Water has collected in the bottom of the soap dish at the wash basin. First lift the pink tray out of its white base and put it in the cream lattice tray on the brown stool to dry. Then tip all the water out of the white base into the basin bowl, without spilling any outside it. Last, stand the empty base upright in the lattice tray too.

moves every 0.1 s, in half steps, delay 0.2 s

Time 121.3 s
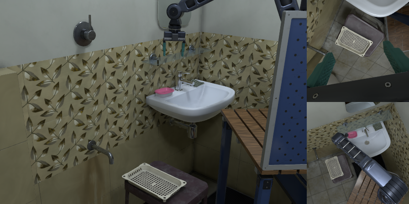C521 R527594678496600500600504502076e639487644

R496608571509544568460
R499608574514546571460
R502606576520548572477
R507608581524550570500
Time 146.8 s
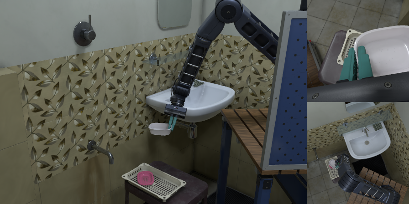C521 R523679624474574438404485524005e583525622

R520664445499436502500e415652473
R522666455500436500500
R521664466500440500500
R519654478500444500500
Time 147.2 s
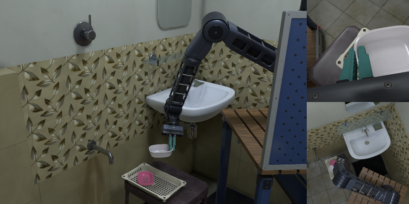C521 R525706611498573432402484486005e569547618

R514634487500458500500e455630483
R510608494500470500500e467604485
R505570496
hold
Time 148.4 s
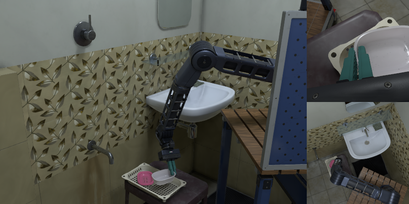C521 R528736607520573435412485455005e557579613

R499560502
R499556502
R500544500
R500536500
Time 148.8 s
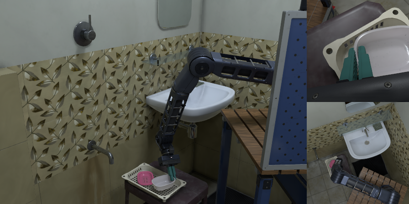C521 R528745608521573435412485455005e555586615

hold
hold
hold
hold
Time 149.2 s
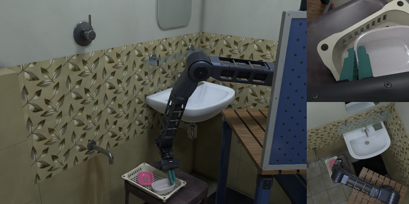C521 R528751608520573435412485455005e554592616

R503502499500500500516
hold
hold
R500500500
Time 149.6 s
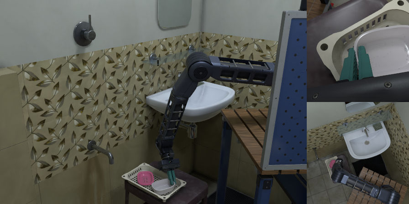C521 R528751608520573435412484455007e554592616

R499496502
R496486507
R494470515502500501500
R492448523506500501500e508452489
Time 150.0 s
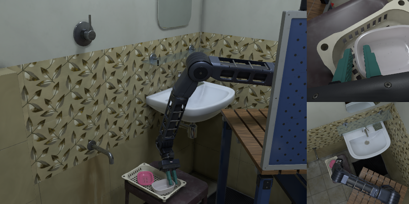C521 R528751608520573435412484455021e554592616

R491430529512500504540e517430477
R490416531523498508540
R491412529533498511540
R491410525543500514540
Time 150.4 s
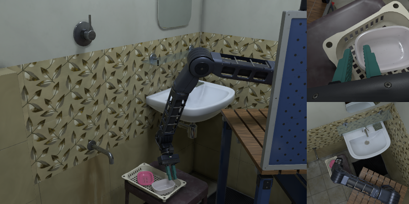C521 R527745610520575436412485455021e555587615

R494410520545500513532
R494414515539500512500
R497422510528500508500
R499446506516500504500
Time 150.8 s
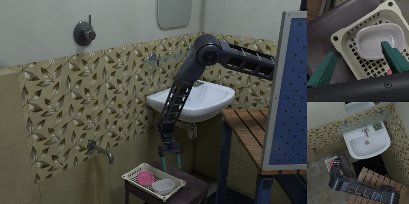C521 R526732615515586452413488452080e561570605

R500468504508500502500
hold
hold
hold
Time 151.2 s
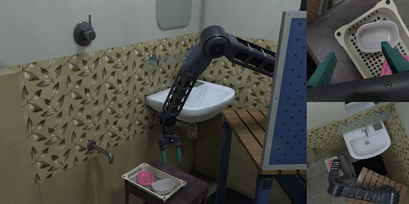C521 R526722616512592463413491451080e566560597

hold
hold
hold
hold
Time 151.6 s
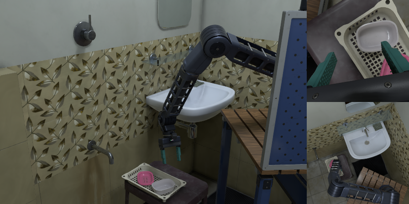C521 R526722616512592463413491451080e567559597

hold
hold
hold
hold
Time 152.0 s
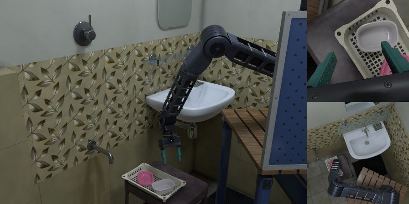C521 R526722616512592463413491451080e567559597

hold
hold
hold
hold
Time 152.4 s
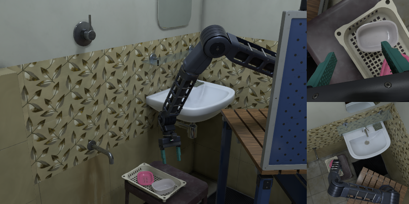C521 R526722616512592463413491451080e567559597

hold
hold
hold
hold
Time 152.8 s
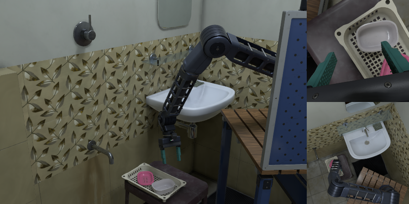C521 R526722616512592463413491451080e567559597

done
